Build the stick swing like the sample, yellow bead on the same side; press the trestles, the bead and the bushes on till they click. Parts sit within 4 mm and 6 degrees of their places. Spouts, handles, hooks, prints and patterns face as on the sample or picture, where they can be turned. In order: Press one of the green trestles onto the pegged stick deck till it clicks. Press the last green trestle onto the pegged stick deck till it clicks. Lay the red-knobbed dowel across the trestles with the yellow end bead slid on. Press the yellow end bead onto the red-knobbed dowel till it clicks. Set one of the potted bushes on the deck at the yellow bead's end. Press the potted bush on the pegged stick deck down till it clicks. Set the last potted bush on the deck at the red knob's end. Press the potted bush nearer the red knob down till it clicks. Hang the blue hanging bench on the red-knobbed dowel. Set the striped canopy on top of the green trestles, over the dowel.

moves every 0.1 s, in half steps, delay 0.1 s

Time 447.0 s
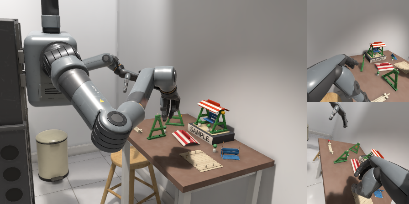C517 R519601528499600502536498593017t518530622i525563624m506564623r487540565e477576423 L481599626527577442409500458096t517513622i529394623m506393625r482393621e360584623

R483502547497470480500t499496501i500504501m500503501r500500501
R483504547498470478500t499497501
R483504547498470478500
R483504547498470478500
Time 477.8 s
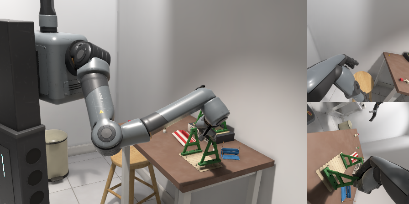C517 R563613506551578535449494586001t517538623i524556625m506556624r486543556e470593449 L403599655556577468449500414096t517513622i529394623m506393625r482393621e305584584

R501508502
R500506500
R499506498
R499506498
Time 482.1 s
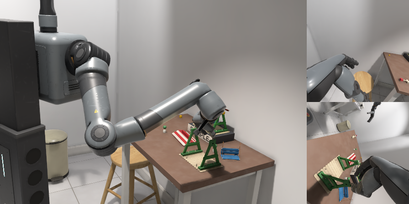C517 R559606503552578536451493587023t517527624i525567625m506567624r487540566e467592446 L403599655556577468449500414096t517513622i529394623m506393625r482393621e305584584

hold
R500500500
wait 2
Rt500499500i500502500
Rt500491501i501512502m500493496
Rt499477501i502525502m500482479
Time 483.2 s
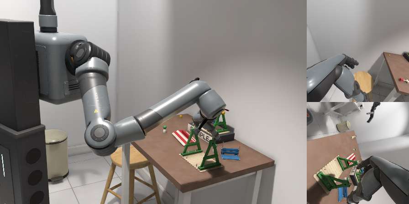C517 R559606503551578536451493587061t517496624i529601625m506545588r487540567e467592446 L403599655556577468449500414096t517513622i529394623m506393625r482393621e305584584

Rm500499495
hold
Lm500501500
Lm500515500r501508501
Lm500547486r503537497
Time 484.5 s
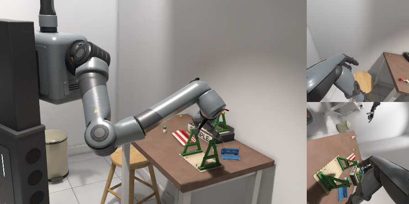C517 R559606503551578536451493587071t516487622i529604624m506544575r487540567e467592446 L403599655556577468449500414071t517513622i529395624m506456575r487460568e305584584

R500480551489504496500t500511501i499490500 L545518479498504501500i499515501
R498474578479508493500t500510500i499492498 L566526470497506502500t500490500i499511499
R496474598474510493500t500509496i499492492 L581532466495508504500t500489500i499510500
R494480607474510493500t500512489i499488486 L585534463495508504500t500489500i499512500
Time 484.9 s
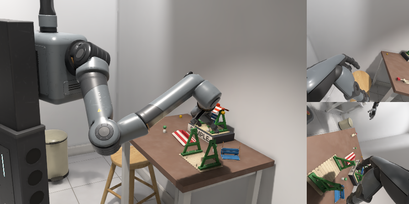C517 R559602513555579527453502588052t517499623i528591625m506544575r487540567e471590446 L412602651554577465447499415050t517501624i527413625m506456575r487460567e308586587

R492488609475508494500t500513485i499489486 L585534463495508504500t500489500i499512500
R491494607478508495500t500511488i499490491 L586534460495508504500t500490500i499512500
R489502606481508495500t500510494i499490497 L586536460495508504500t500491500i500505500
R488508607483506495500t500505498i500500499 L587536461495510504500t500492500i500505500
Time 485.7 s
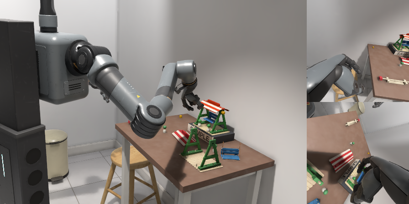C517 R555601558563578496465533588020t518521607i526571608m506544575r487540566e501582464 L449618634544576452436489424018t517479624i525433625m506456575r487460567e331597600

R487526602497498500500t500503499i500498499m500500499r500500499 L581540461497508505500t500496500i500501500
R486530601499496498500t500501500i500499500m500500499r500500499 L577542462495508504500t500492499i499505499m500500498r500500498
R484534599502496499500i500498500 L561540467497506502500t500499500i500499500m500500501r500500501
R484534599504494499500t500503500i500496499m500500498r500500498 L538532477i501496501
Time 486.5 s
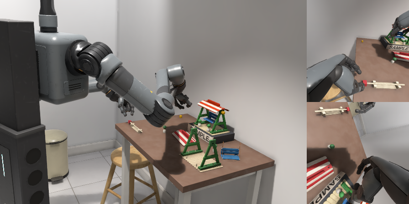C517 R549614601565576498462534586015t517524607i526568609m506544575r487540567e509586499 L473632622536576446431483430013t517474623i525433625m506456575r487460567e352603602

R490540597517488502500
R489540596520488502500
R491540594522486505500
R492542593525484506500
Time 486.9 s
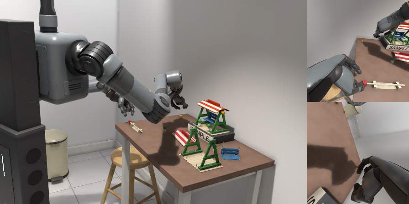C517 R547622622564576512455525586016t517524607i526569609m506544575r487540567e506588513 L473632622536576446431484430013t517474623i525433625m506456575r487460567e352603602

R494542592528484506500
R497540589529484508500
R501536576523488507500
R504530553515492503500
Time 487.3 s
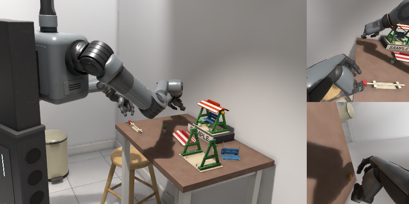C517 R546630643558575533445507583016t517524607i526569609m506544575r487540567e502588526 L473632622536576446431484430013t517474623i525433625m506456575r487460567e352603602

R502520529510496503500
R500510510
hold
hold
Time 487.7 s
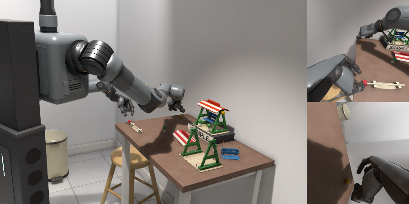C517 R546635651555573540442500581016t517524607i526569609m506544575r487540567e500585533 L473632622536576446431484430013t517474623i525433625m506456575r487460567e352603602

hold
hold
R505510503 L501510494
R509522505 L504522489500498500500
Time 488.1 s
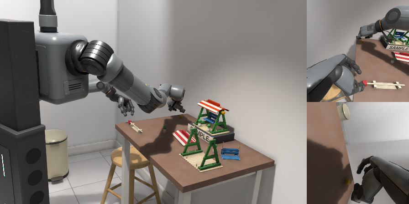C517 R546635651555573540442499581016t517524607i526569609m506544575r487540567e500585533 L473632622536576446431484430013t517474623i525433625m506456575r487460567e352603602

R512528508 L506530485
R513530507 L506530485
R512528508 L504528486
R509524505 L504524486
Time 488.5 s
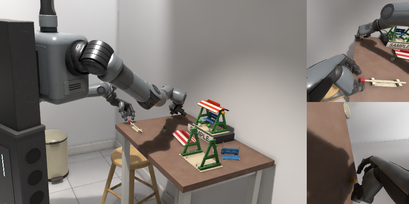C517 R549641652555573540442499581016t517524607i526569609m506544575r487540567e499583538 L474638619537576447431483429013t517474623i525433625m506456575r487460567e353604599

R505512503 L504514492
hold
R500500500
hold
hold
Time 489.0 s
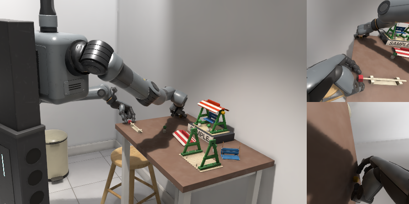C517 R550644653555573540442499581016t517524607i526569609m506544575r487540567e497581542 L475640618537576447431484429013t517474623i525433625m506456575r487460567e354605598

Rt500502500i500498500 Lt500497500i500503500
Rt500505500i500495500 Lt500495500i500505500
Li500505500
Ri500495500 Lt500496500i500505500
Ri500495500 Lt500497500i500505500
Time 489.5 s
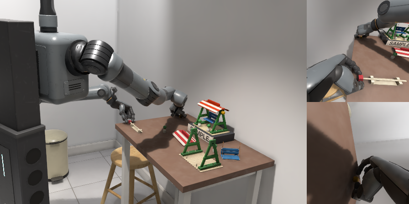C517 R550644653555573540442499581009t517528607i526564609m506544575r487540567e497581542 L475640618537576447431484429006t517470623i525438625m506456575r487460567e353605598

Rt500501500i500495500 Lt500497500i500505500
Rt500502500i500495500 Lt500496500i500506500
Rt500503500i500495500 Lt500496499i500504498m500500499r500500499
Rt500503500i500495500 Lt501491497i499508496m500500497r500500497
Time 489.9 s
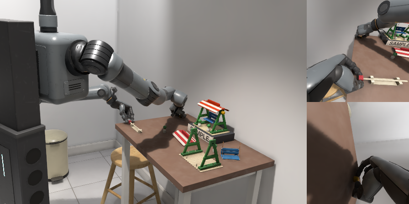C517 R550644653555573540442499581004t517530607i525558609m506544575r487540567e497581542 L475640618537576447431484429003t517468624i524442626m506456575r487460567e353605598

Rt500500499i500499500 Lt502487496i499512495
Rt501503498i500498498m500500498r500500498 Li499511496m500500497r500500497
Rt501506497i500495496m500500497r500500497 Lt502488496i499512496m500500497r500500497
Rt501507497i500494496m500500497r500500497 Lm500500497r500500497
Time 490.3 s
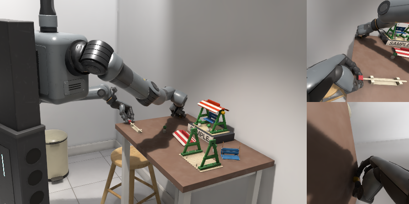C517 R550644653555573540442499581003t517531607i525556609m506544574r487540566e497581542 L475640618537576447431484429001t516467623i524443624m506456571r487460563e353605598

Rt501508497i499493496m500500497r500500497 Lm500500497r500500497
Ri499493497m500500497r500500497
Rm500500497r500500497 Lm500500497r500499497
Rm500500497r500500497
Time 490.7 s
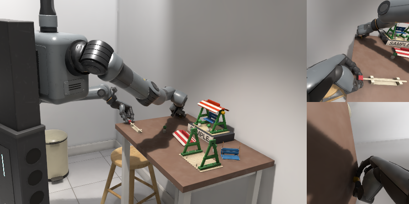C517 R550644653555573540442499581002t516531607i525556608m506544570r487540562e497581542 L475640618537576447431484429001t516467623i524443625m506456568r487460560e354605598

R500498500 L499498498m500500497r500499498
R499486496498502501500m500500497r500501497 L500486500
R497472490497504505500 L500472500
R494464479493510511500m500500497 L500464500t503488496m500499498r500499499
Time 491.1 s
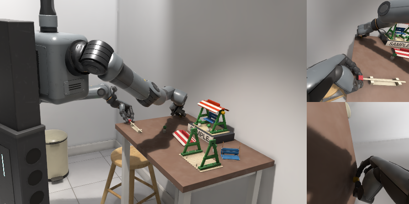C517 R550642653555574539442500582002t516531607i525556609m506544566r487541558e498581541 L475638618537576447431483429001t516467623i524443625m506456565r487458557e353605598

R490460472490518516500m500501498r500501499 L499468498
R490462462488522520500 L500480500
R488462456487524523500
R488464453489526524500
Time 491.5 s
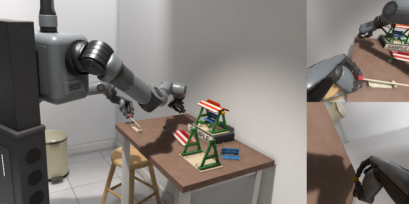C517 R548634645549583526454499589003t516531607i525556609m506545564r487542557e501584533 L475633618537576447431484429001t516467623i524443625m506455563r486458556e353604599

R489468450490526526500
R487470449490524526500
R487470449490524526500
R486472450493524526500
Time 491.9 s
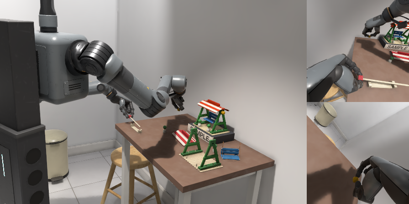C517 R545627634537592512471499596003t516531607i525556609m506545564r487542557e503587525 L475633618537576447431484429001t516467623i524443625m506455563r486457556e353604599

R486472447494526528500
R488474446495524529500 Lt505488497
R488474446497524528500e496516470
R488474446497524528500
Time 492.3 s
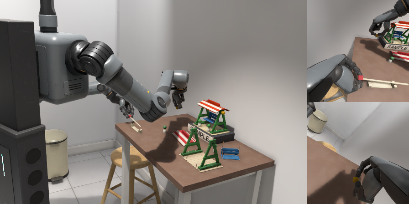C517 R541621622518598503490499599003t516531607i525556609m506545564r487542557e504589517 L475633618537576447431484429001t516467623i524443625m506455563r486458556e353604599

R486476447498524527500
R488476446500524528500
R486476444501524527500
R488476443501524527500
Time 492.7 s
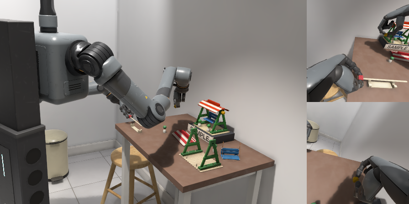C517 R538616610498600501509499600003t516531607i525556609m506545564r487542557e503593509 L475633618537576447431484429002t517467623i524443625m506455563r486457556e353604599

R488476443504524527500
R488476443506526526500
R485478443506526526500
R487478442507524528500
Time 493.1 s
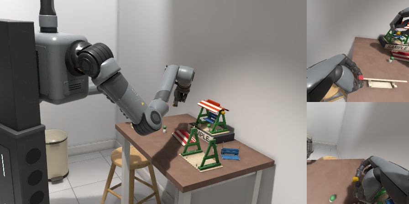C517 R534611598479598507528499596003t516531607i525556609m506545564r487542557e499597500 L475633618537576447431484429002t517467623i524443625m506455563r486457556e353604599

R487478442508524527500
R487478442510524525500
R485480443512524524500t503508496r500501499
R485478440512524524500
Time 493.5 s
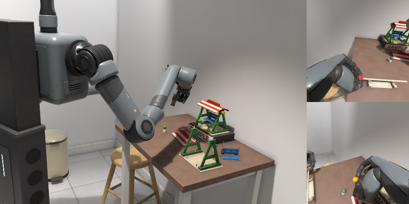C517 R531606586463591519545499589003t516531607i525556609m506545564r487542557e492602490 L475633618537576447431483429002t517467623i524443625m506455563r486457556e353604599

R484478441514524524500e447522468
R485480443515522522500e442522472
R486482444513522520500
R487484452510516515500
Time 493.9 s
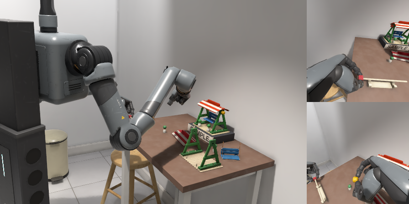C517 R527601573454581536560499580003t517531607i525556609m506545564r486543556e481606482 L475633618537576447431484429002t517467623i524443625m506455563r486457556e353604599

R489486463505508509500
R495492481502504503500
R499498496
hold
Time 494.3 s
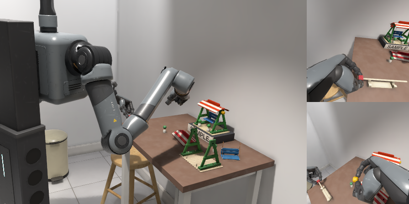C517 R526598567452577542566500575003t517531607i525556609m506545564r486543556e474608478 L475633618537576447431484429002t517467623i524443625m506455563r486457556e353604599

R500500500498498501500
hold
R500500500
hold
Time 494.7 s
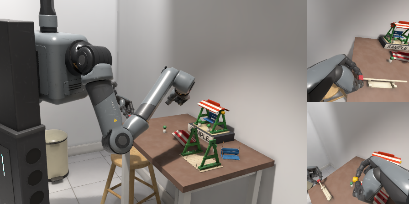C517 R526598567451577541565501576003t517531607i525556609m506545564r486543556e474608478 L475633618537576447431484429002t517467623i524443625m506455563r486457556e353604599

B500500493
B500500481
R500500497 B500500465
B500500452
R502500496 L502500496 B500500441
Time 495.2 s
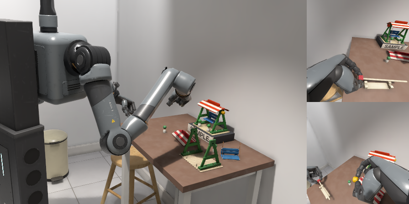C517 R528598561453577544569501573003t517531607i525556609m506545564r486543556e472608474 L479633614534576445428484433002t517467623i524443625m506455563r486458556e358604601

B500500434
R500500497502502499500 L502500499 B500500429
B500500425
B500500424
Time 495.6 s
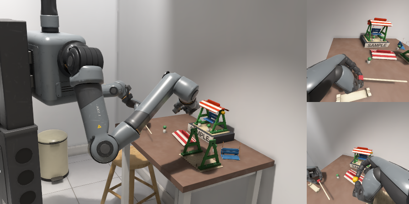C517 R534598534463577552582500558003t517531607i525556609m506545564r486543556e463608460 L497633596523576439416483448002t517467623i524443625m506455563r486457556e375604607

B500500427
B500500432
B500500438
B500500448
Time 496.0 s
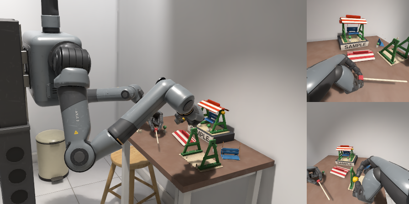C517 R535599504476577559592500538003t517531607i525556609m506545564r486543556e449608447 L512633572509576436407483467002t517467623i524443625m506455563r486457556e395604609

R500500503 B500500461
B500500475
L498500504 B500500488
R501498504500498500500
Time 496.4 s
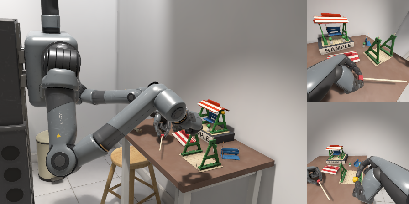C517 R532599486483577562596500526003t517531607i525556609m506545564r486543556e439608441 L518633557501576435404483479002t517467623i524443625m506455563r486457556e407604609

hold
hold
hold
hold
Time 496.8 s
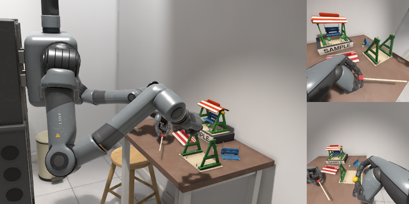C517 R532598486483577562596500527003t517531607i525556609m506545564r486543556e440608441 L518633557501576435403484480002t517467623i524443625m506455563r486458556e407604609

R518508501502498496500 L501486507502496499500
R539516504504496492500 L502470516502490499500t502487496
R562526507509492483500 L506464523503480498500
R577534507514490473500 L508464529505470496500
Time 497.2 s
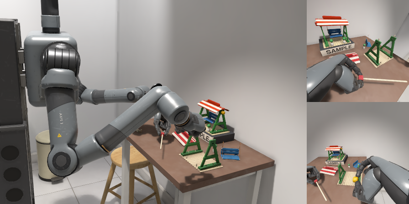C517 R536600487484576563596497528003t517531607i525556609m506545564r486543556e442608442 L519630558504577436404484476002t517467623i524443625m506455563r486458556e407604609

R583538505518488471500 L509464534504468492500
R585540507519486469500 L510466538504466489500
R586542511519486469500 L512470541504468486500
R585544514519486469500 L515472542503468482500
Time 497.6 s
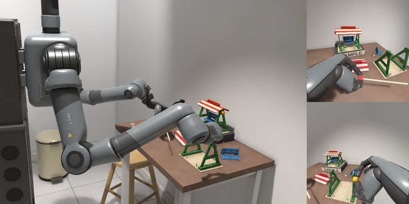C517 R554608488492570571590474536003t517531607i525556609m506545564r486543556e451608446 L521622566522578441412490454001t516467623i524443625m506455563r486457556e403607605

R576544519518486471500 L517476540502472480500
R563542524516488475500 L519482536502476480500
R535536528512492483500 L520488525503480482500
R511526530508496491500 L520494509503486485500
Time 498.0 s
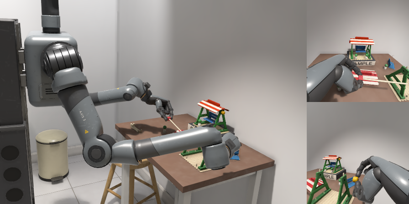C517 R570617493497561579578452540003t517531607i525556609m506545564r486543556e466604453 L525617575544574449423502436001t516467623i524443625m506455563r486457556e399610600

R499512518 L518502493501492489500
L513508484501496494500
L507506487500498497500t504487496
hold
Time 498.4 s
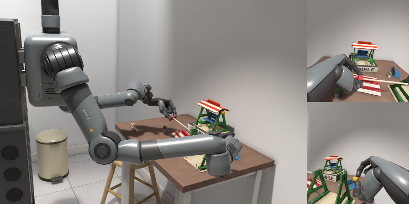C517 R572620497498558581575447540003t517531607i525556609m506545564r486543556e468604456 L529617575553571454428509431001t516467623i524443625m506455563r486457556e400611594

hold
hold
hold
L500500500
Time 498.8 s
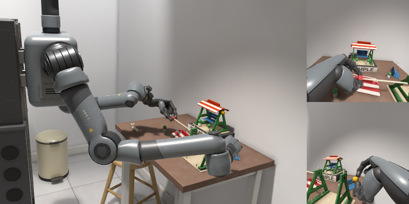C517 R572620497498558581575447539003t517531607i525556609m506545564r486543556e468604456 L530617575554571454429510431001t516467623i524443625m506455563r486457556e400612593

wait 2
L505500496
L511498494
L513498490
L511500491
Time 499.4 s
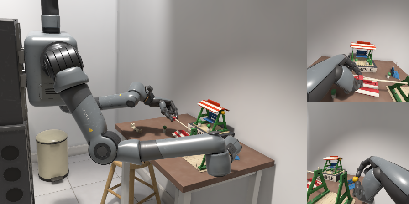C517 R572620497498558581575447539003t517531607i525556609m506545564r486543556e468604456 L531617574554571454429510431001t516467623i524443625m506455563r486457556e401612593

L508500491
L505498493
L502498493
L502500493
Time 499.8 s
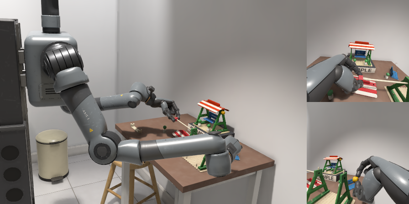C517 R572620497498558581575447539003t517531607i525556609m506545564r486543556e468604456 L533617572554571454429509431001t516467623i524443625m506455563r486457556e403612592

L502500496
L502500499
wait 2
Lt505487496
hold
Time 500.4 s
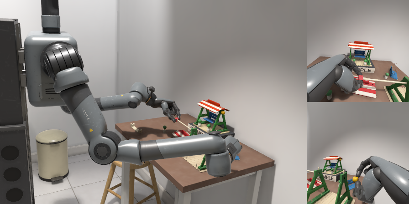C517 R572620497498558581575447539003t517531607i525556609m506545564r486543556e468604456 L533617571554571454429510431001t516467623i524443625m506455563r486457556e404612591

hold
L500500490500496500500e504498502
L501500476500494500500e507498499
L505500468500494500500e514498499
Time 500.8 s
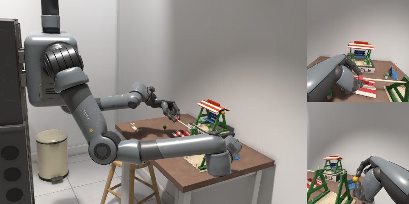C517 R572620497498558581575447539003t517531607i525556609m506545564r486543556e468604456 L533617570554571455429509430001t517467623i524443625m506455563r486457556e404612591

L510500464e518500493
L516500459500498500500e525496496
L520500458e532492505
L520500458e537490511
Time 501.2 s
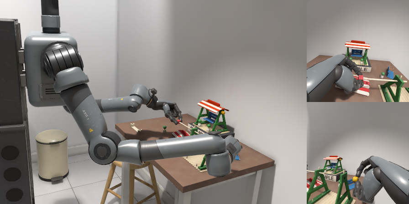C517 R572620497498558581575447539003t517531607i525556609m506545564r486543556e468604456 L536617563556571456431509428002t517467623i524443625m506455563r486457556e408611590

L520502458e536488510
L520500464e531490501
L514498473e525492503
L506500485e515494506
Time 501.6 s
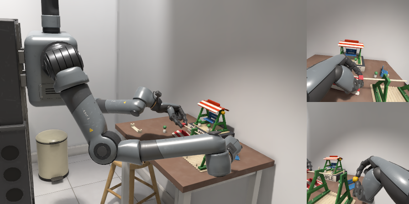C517 R572620497498558581575447539003t517531607i525556609m506545564r486543556e468604456 L540617554556571456432509428002t517467623i524443625m506455563r486457556e416609592

L502500496
hold
hold
R500500500
